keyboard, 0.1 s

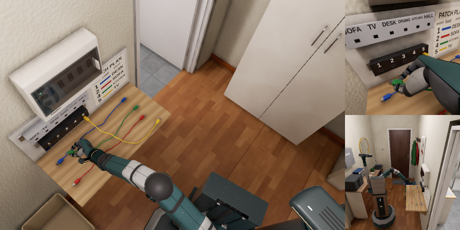R -356 1247 457, -77 63 -12, -15 0 99, 4, tips 16 32 124, 16 58 125, 7 45 63. Base. Camera 1373, 9 87 48, 99 -11 0

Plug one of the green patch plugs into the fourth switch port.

> x4 B 33 -1 -2.7
